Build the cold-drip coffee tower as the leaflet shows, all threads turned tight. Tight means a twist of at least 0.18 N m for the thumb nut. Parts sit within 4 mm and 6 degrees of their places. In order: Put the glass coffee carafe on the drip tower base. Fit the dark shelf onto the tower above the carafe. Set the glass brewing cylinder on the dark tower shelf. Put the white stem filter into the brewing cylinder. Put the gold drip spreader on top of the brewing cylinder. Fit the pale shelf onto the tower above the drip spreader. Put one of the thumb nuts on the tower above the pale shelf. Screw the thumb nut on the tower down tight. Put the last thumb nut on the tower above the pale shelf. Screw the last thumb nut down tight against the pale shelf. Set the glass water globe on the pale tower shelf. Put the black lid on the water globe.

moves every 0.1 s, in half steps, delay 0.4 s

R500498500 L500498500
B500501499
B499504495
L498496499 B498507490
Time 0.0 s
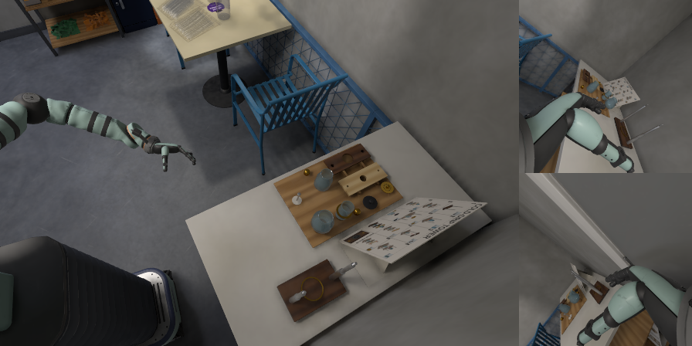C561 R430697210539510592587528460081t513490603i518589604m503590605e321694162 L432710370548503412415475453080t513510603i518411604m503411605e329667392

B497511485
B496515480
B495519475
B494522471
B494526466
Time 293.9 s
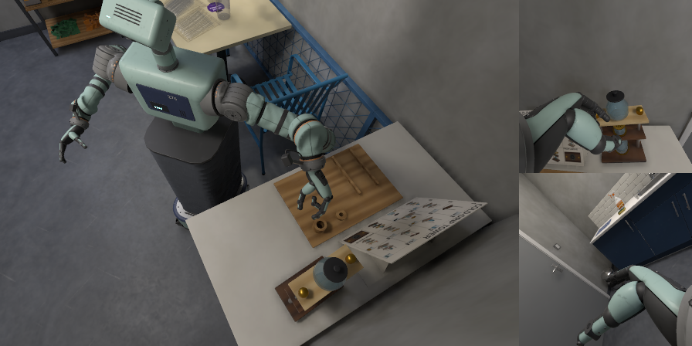C561 R324732394548510413414528456081t513490603i518589604m503590605e345717512 L530672315467582454419499558017t513482604i513440606m505464562e551694387

done
